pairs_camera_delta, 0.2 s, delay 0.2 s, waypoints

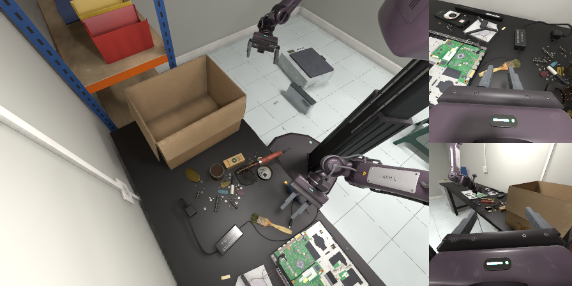R 207 -373 832, -20 89 -40, -97 -23 -4, 110. L 256 233 659, -60 77 22, -70 -63 34, 32. Camera 1530, 0 -48 -88

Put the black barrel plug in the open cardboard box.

R: position x=+0 y=+0 z=+0 rotation rx=+0.0 ry=+0.0 rz=+0.0 | L: position x=+22 y=+31 z=+19 rotation rx=+3.4 ry=-5.0 rz=-14.4 grip=-3
